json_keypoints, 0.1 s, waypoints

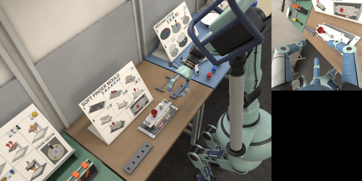R 282 145 205, 11 79 -60, -4 -60 -80, 68, tips 0 -42 147, 36 21 146, -36 21 147. Base. Camera -185 866 1146, 50 -47 -73, -77 -63 -12
{"arm": {"points": [269.2, 49.9, 277.1, 284.1, 171.3, 240.1, 280.7, 118.4, 169.8], "thumb": [0.0, -42.2, 146.7], "index": [36.4, 21.2, 146.5], "middle": [-36.2, 20.9, 146.8]}, "base": [0.0, 0.0, 0.000]}

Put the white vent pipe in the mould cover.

{"done": true}
